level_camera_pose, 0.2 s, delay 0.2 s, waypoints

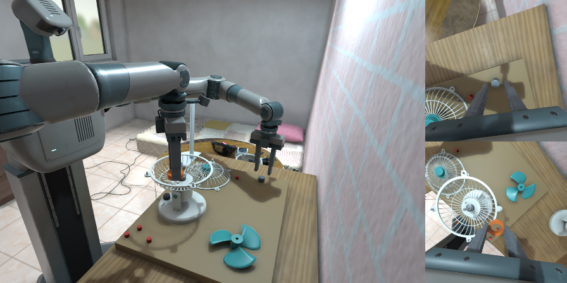R -95 358 587, 0 100 0, 27 0 -96, 44. L 231 526 886, 0 100 0, 87 0 -50, 46. Base. Camera 611, 1 41 91, 100 -3 0
R476590397500600500527500404044 L558631472500600500587500450046 B500500500

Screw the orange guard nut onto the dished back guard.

R477587413500600500565500424034 B499500500
